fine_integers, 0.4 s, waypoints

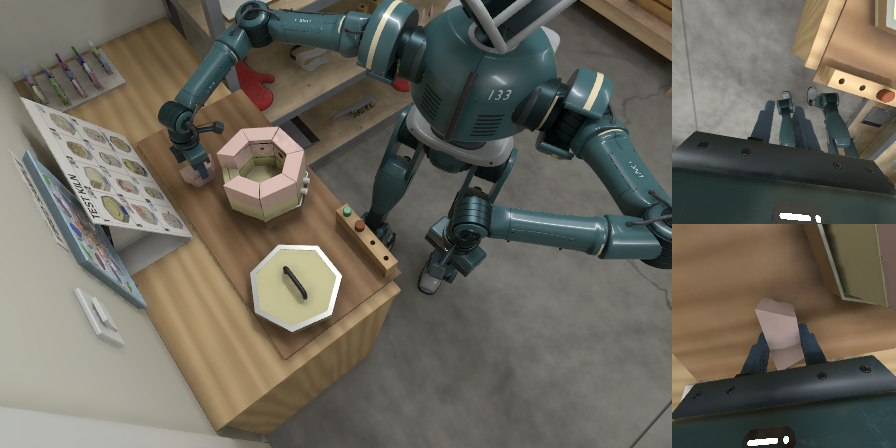R 400 -573 862, -1 0 -100, 40 91 0, 39. L 400 113 992, 1 0 -100, -36 -93 0, 27. Base. Camera 831 69 1872, -41 -21 -89, -48 88 2
39959,-57290,86215,-6464,-30679,53,3942,40041,11301,99195,-30884,5672,-100,2677,0,0,0

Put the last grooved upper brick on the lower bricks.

40391,-53655,101541,-1269,-31359,-13,2941,40033,11340,99201,-30886,5672,-104,2677,6,-7,-1
